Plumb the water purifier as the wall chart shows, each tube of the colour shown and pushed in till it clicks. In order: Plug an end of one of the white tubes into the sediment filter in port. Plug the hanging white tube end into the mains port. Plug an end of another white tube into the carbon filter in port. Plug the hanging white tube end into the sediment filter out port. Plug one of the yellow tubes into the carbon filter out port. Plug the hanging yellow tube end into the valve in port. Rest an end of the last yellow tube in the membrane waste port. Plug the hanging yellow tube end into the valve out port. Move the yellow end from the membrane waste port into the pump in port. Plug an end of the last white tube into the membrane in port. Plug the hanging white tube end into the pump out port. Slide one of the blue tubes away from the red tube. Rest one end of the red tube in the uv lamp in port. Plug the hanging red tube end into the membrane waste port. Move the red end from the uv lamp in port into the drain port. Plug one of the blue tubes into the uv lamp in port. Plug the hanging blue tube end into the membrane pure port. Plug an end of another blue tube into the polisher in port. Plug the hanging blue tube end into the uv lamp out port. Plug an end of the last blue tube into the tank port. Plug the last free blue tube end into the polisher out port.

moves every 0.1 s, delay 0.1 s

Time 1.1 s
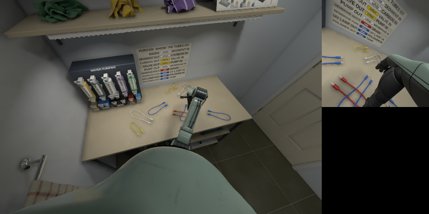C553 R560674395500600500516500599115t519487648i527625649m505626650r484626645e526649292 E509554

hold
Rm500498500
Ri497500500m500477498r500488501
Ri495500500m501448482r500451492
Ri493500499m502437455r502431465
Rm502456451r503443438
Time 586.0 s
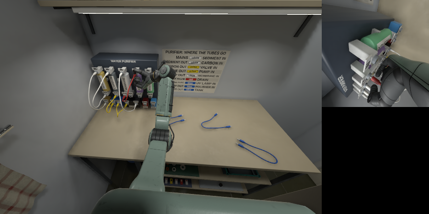C543 R457583421408482534489597522016t522532629i523581631m508552589r487548580e502613321 E414543

hold
Rt500503500i500496500
Rt500505500i501495500
Ri501495500
Rt500503500i501495500
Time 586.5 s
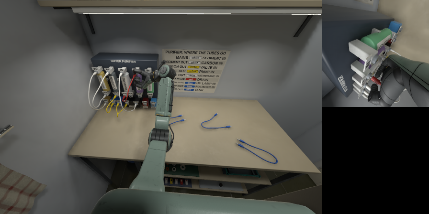C543 R457583421408482534489597522010t522535629i524577631m508552589r487548580e502613321 E414543

Ri500495500
Rt500502500i500495500
Rt500502500i501495500
Rt500503500i500499500
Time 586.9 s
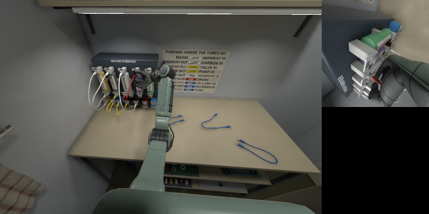C543 R457583421408482534489597522004t522538629i524571631m508552589r487548580e502613320 E414543

Rt500503500
Rt500500499i500498499
Rt501509495i502488494m500500499r500500498
Rt503520489i505478487m500500496r500500496
Rt504526484i506474481
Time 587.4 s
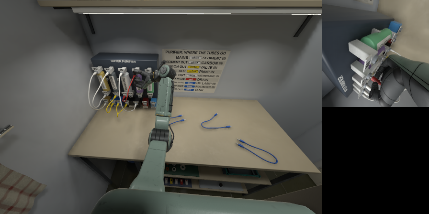C543 R457583421408482534489597522002t522540628i524570631m508552589r487548580e502613320 E414543

Ri506475482m500500496r500500496
Rt503526485i506474482m500500496r500500497
Rt503525486m500500496r500500497
Rm500500496r500500497
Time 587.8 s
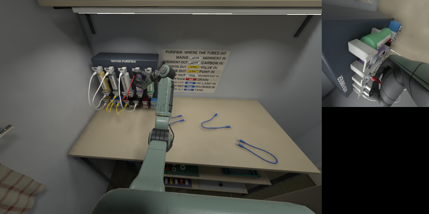C543 R457583421408482534489597521000t523542627i524568630m508552583r487549574e502613320 E414543

hold
Ri506473481m500500496r500501497
hold
Rm500501498r500501497
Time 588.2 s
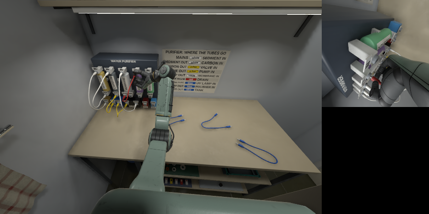C543 R457583421408482534489597521000t523543627i524568630m508552579r487549571e502613320 E414543

hold
Rm500502499r500501498
hold
Rr499502499
hold
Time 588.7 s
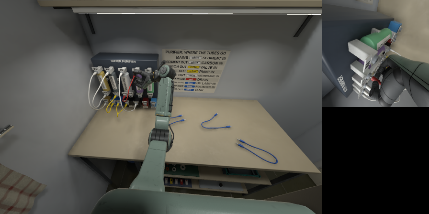C543 R457583421408482534489597521000t523542627i525568631m508554576r486552567e502613320 E414543

R501499499
R501499497
R500499495
R500499491
R500501486
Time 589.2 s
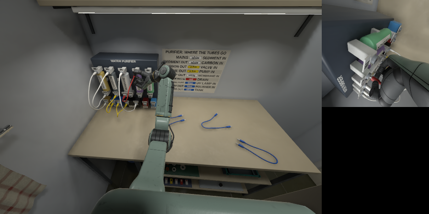C543 R457583420408482534489597521000t523543627i525568631m508554576r486552567e502613320 E414543

R500504482
R501514484499500499500
R501528489497500497500
R503540492496500495500
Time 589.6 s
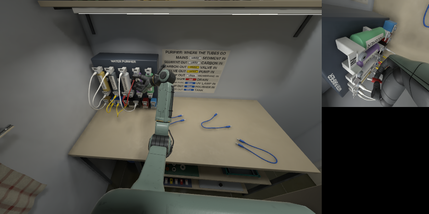C543 R457588414408484534491597521000t518543626i525568631m508554576r486552567e502619317 E414543

R505548494494500493500
R507553496493500491500
R508555497493500491500
R507556497492500491500
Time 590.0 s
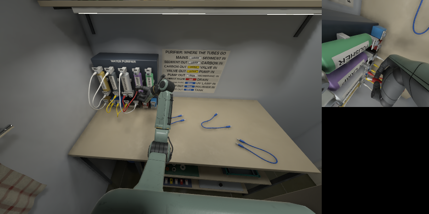C543 R460613411407499536503599511000t519543626i525568631m508554576r486552567e501628311 E414543

R507556497492500490500
R507555496492501490500
R507555496493501490500
R506550498494501491500t509524487i506474480
